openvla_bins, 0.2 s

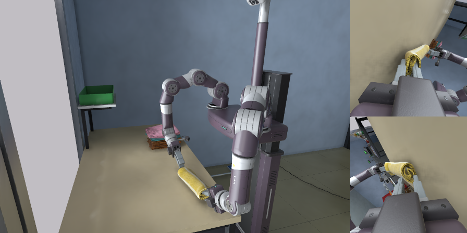R 35 256 1152, 34 73 -60, -3 64 77, 27. L 137 340 919, -33 21 92, -34 -94 9, 18. Base. Camera 639, 0 -95 -30

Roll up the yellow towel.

127 111 123 131 127 129 81 128 128 128 128 128 128 44 128 128 128
